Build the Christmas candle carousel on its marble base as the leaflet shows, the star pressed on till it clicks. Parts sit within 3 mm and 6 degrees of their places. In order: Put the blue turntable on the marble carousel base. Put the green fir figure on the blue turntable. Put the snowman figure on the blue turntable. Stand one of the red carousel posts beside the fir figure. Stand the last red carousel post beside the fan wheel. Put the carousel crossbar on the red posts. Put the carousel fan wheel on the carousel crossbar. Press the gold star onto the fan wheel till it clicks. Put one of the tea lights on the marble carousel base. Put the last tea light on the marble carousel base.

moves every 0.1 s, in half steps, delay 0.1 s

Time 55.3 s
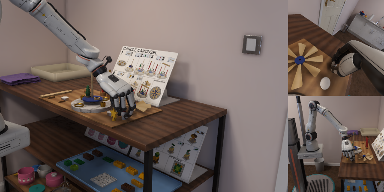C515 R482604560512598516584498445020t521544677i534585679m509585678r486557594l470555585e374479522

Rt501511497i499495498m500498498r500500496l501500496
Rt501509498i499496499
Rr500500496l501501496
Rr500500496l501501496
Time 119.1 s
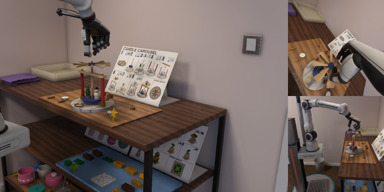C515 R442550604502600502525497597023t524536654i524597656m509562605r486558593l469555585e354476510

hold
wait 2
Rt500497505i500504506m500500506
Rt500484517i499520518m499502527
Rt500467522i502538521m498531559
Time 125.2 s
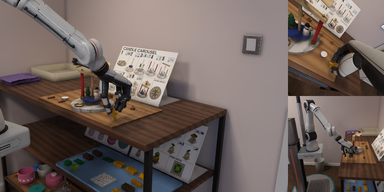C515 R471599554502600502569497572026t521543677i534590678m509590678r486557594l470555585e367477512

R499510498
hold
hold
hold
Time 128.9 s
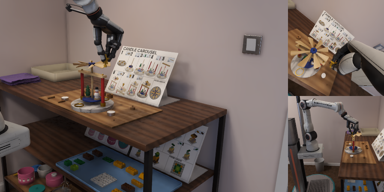C515 R458545581500600501563499578002t521555676i534579677m510577678r486560580l469559573e349476507

R436480571
R443496567502496500500
R456506557
R470510542
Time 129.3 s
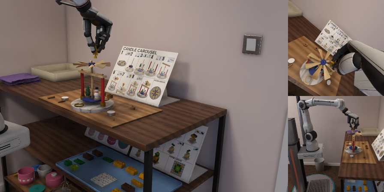C515 R445540596502600502560498580002t521555676i534579677m510577678r486560580l469559573e346476504

R481510528
R492506515
R499502504502498500500
hold
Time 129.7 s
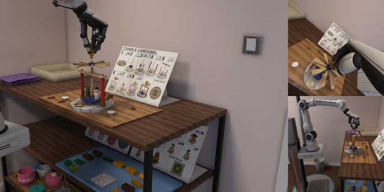C515 R440541604501600502560498580002t521555676i534579677m510577678r486560580l469559573e347476504

R499500498502500500500
hold
hold
R502502499
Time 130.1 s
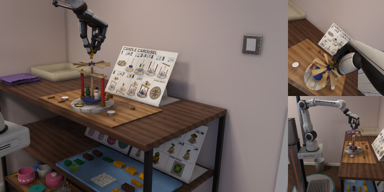C515 R440542604501600503559497581002t521555676i534579677m510577678r486560580l469559573e347476504

R503506497500502500500
R502508499
R500508498
R500510498
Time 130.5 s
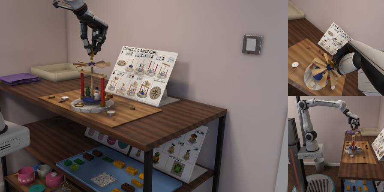C515 R441543603501600503560497580002t521555676i534579677m510577678r486560580l469559573e347476504

R500510498
R498510500
R498508500
Rt504530487i496486494r499501499
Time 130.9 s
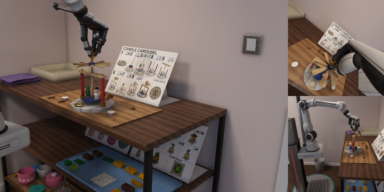C515 R441545603501600503560497580002t521555676i534579677m510577678r486560580l469559573e347476504

hold
hold
hold
R500500498
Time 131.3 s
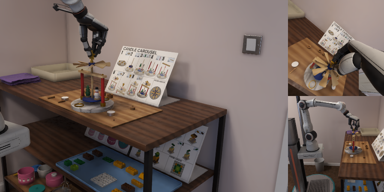C515 R441546603501600503560497580002t522555676i532579677m509577678r485561579l469559572e347476504

hold
hold
R500502498
R500506498
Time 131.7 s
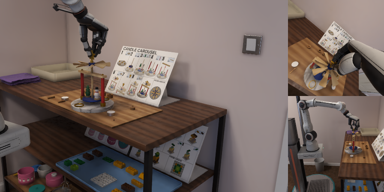C515 R441546603501600503560497580002t522555676i532579677m509577678r485561579l469559572e347476504

R499510498
R499514498
R499518498
R499520496
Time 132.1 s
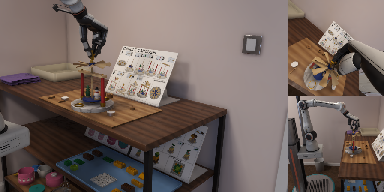C515 R441546603502600504560496580002t522555676i532579677m509577677r485561579l469559572e347476504

Rt503530488
R499520498
hold
hold
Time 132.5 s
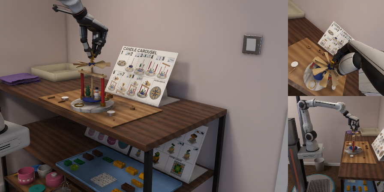C515 R441546603502600504560496580002t522555676i532579677m509577677r485561579l469559572e347476504

R500508500
R502500500
R502498500
hold
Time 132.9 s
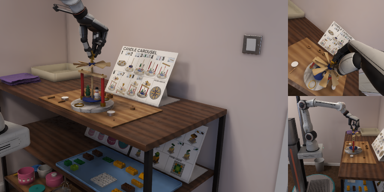C515 R441546603501600503560497580002t522555676i532579677m509577677r485561579l469559572e347476504

hold
R500498500500506500500
R500498500500510500500
R498498500500512500500
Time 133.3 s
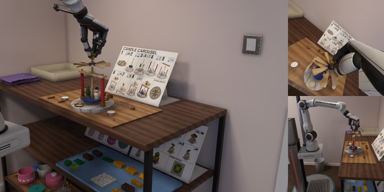C515 R441546603501600503562497578002t522555676i532579677m509577677r485561579l469559572e347476504

R499498498500510500500
hold
hold
R500500500t501523492i499489496m498488494
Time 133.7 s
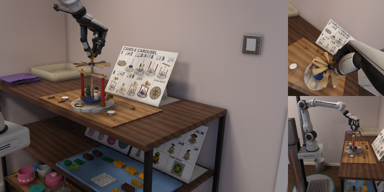C515 R441546603501600503566497575002t522555676i532579677m509577677r485561579l469559572e347476503

Rt500508498i500496499m499496498
Rt500499500i500501500m500501500
Ri499501500m501501500
Rt500498500i499502500m501502500
Rt500498500i500502500m500502500
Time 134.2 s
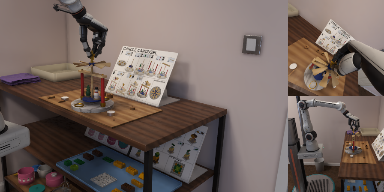C515 R441546603501600503566497575006t521552676i532581678m509579678r485561579l469559572e347476503

Rt500495500i500506500m500507500r500499502l500499502
Rt500490500i501510500m500512500l500500504
Ri501507500m500510500r500497508l500499505
Rt500495500i501504500r500498506l502497508
Rr500499504
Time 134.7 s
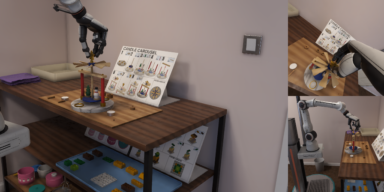C515 R441546603501600503566497575025t521543676i533590678m509590678r486559583l468559576e347476503

Rr501498505l501499503
Rl500500503
Rr500499504
Rr500500503
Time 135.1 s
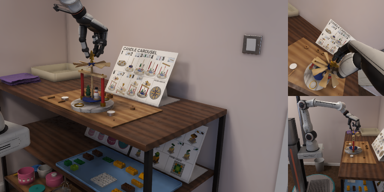C515 R441546603501600503566497575027t521542676i534590678m509591678r486556590l469556582e347476503

Rl501499501
Rr500501502
R500494498
R499476498
R499458498
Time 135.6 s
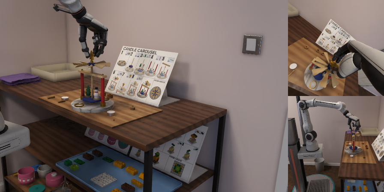C515 R441546603501600503566497575027t521542676i534590678m509591678r486557594l470555584e347476503

R499454498
R499464498
R500480498
R500492500
